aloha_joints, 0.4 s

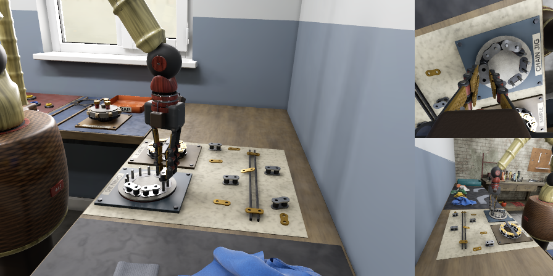R joints 2 13 35 99 0 34 100, 541 -16 879, 0 0 -100, -98 20 0, 22. Torso joints 208. Base. Camera 749 -735 1261, -13 92 -37, 99 15 4
[0.032, 0.223, 0.603, 1.722, -0.005, 0.593, 1.747, 0.17, 0.208, 0.000, 0.000, 0.000]

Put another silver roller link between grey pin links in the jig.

[0.035, 0.226, 0.605, 1.721, -0.004, 0.588, 1.742, 0.00, 0.208, 0.000, 0.000, 0.000]
